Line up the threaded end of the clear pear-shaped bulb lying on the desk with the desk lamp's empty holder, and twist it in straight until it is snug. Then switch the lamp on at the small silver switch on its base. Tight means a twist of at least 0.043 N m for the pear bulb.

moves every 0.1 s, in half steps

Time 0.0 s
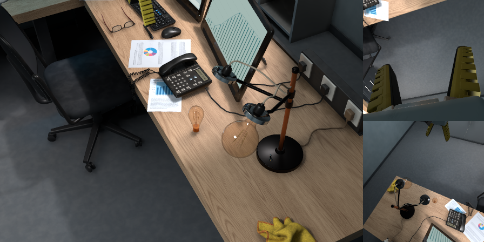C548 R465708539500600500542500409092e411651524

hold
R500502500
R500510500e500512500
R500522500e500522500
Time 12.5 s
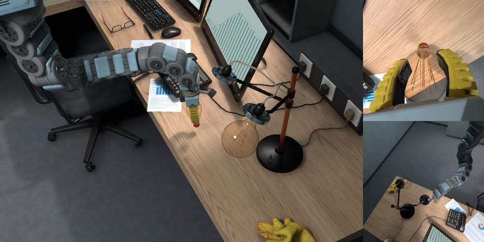C548 R502863588513599503504502400050e437798596

R480470500497500468500e417506545
R483476499498500466500e417526529
R486476502500500464500e415538515
R489480501498498463500e414536510
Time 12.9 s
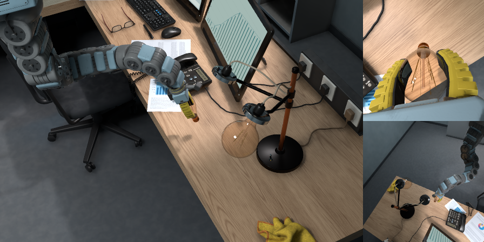C548 R498856588537593504504502400050e420802602

R489482501499498462500e414530507
R490482500499502462500e414536497
R490482500499502462500e415536492
R494478501498502460500
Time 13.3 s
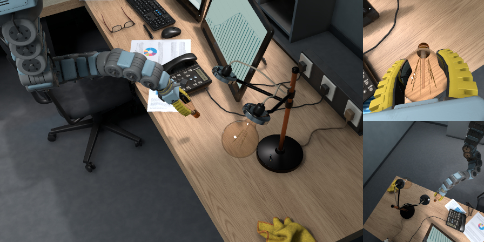C548 R496852588561579504505501400050e402809602

R496480499498504460500
R495478496498506460500
R495478491498508460500
R497478490498508460500
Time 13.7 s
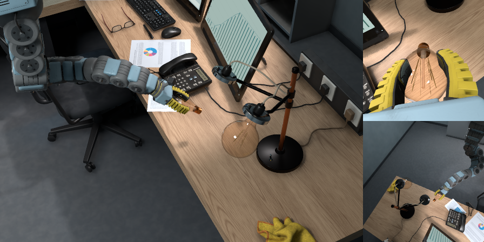C548 R495847586581559500501499400050e387813601

R499478489498508460500
R500476487498508460500
R501476488499506462500
R501480488499504462500
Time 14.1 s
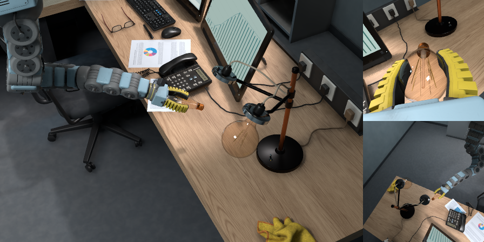C548 R495842584594534494495498400050e378820598

R501482486499504462500
R503482487501500463500
R506482489502496461500
R504484488504492462500
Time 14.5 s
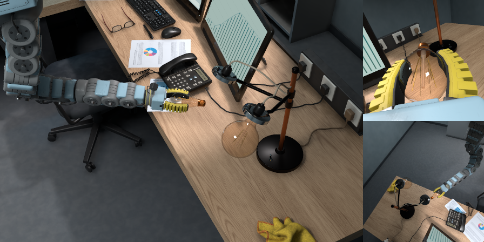C548 R496838581600507493493500400050e374831589

R503486492504488465500
R505486491504484465500
R508488493506482466500
R506490492504480468500
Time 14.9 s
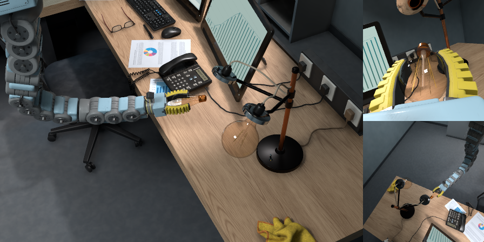C548 R497835579598481503504504400050e376842573

R506490495505478471500
R506492495504478472500
R508490496505476471500
R508490496505476471500
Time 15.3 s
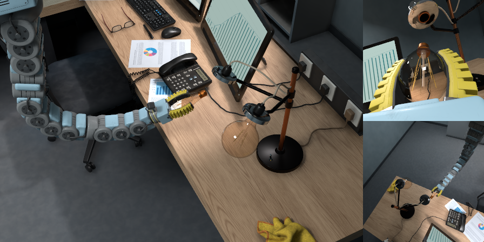C548 R498832578589459518522504403050e385848558

R508494496504478472500
R508492499506478472500
R510492497505478471500
R508494499503484477500
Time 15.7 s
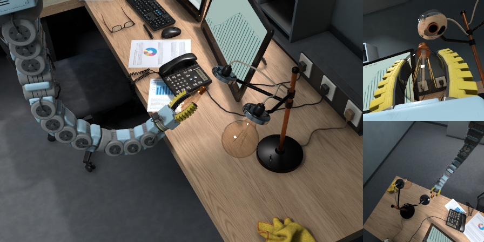C548 R499831577574440531539501408050e398849549

R507496500503492490500
hold
R498500503500500500500
R499500502
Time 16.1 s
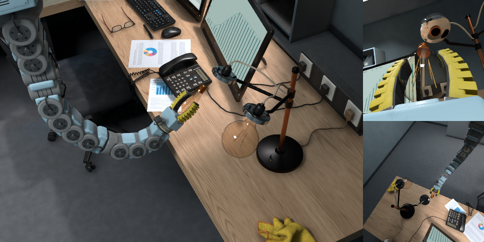C548 R500831577570437532542500409050e402849549

hold
R502496501e497506500
Re494514498
Re492520497
